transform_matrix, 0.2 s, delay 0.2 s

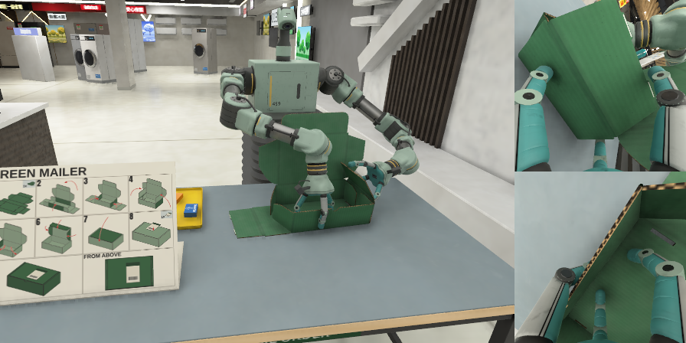R 633 -30 26, 30 2 -95, -95 -6 -30, 61, tips 0 -11 149, 45 27 147, -45 26 147. L 514 132 84, 23 -95 -23, 5 -22 97, 142, tips 0 82 147, 71 -40 146, -70 -41 147. Base. Camera 1437 -387 553, -90 18 -39, 19 98 2
right matrix: 0.062 -0.951 0.304 0.633 -0.998 -0.059 0.019 -0.030 0.000 -0.304 -0.953 0.026; gripper: 0.061; thumb: 0.000 -0.011 0.149; index: 0.045 0.027 0.147; middle: -0.045 0.026 0.147
left matrix: 0.973 0.053 0.226 0.514 0.233 -0.220 -0.947 0.132 -0.001 0.974 -0.226 0.084; gripper: 0.142; thumb: 0.000 0.082 0.147; index: 0.071 -0.040 0.146; middle: -0.070 -0.041 0.147
base: 0.000 0.000 0.000

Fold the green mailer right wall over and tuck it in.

right matrix: 0.057 -0.949 0.310 0.630 -0.998 -0.053 0.019 -0.026 -0.002 -0.311 -0.950 0.011; gripper: 0.069; thumb: 0.000 0.014 0.128; index: 0.036 0.031 0.147; middle: -0.057 0.033 0.147
left matrix: 0.973 0.052 0.223 0.517 0.229 -0.218 -0.949 0.132 -0.001 0.975 -0.224 0.084; index: 0.071 -0.040 0.147; middle: -0.066 -0.039 0.148
